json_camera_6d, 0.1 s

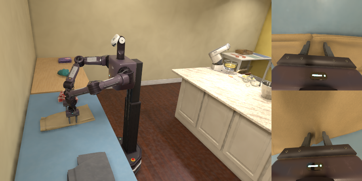R -656 205 1873, -9 90 42, -90 12 -43, 39. L -570 286 1716, -8 90 42, -89 12 -43, 46. Base. Camera 1846, 8 -90 -42
{"right": {"position": [-0.656, 0.205, 1.873], "rotation": [0.438, 0.416, -0.797, -0.895, 0.116, -0.431], "gripper": 0.039}, "left": {"position": [-0.570, 0.286, 1.716], "rotation": [0.441, 0.411, -0.798, -0.894, 0.118, -0.433], "gripper": 0.046}, "base": [0.000, 0.000, 0.000]}

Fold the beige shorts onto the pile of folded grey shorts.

{"right": {"position": [-0.656, 0.208, 1.875], "rotation": [0.436, 0.416, -0.798, -0.896, 0.118, -0.429], "gripper": 0.029}, "left": {"position": [-0.569, 0.291, 1.717], "rotation": [0.441, 0.410, -0.798, -0.894, 0.119, -0.433], "gripper": 0.036}, "base": [0.000, 0.000, 0.000]}
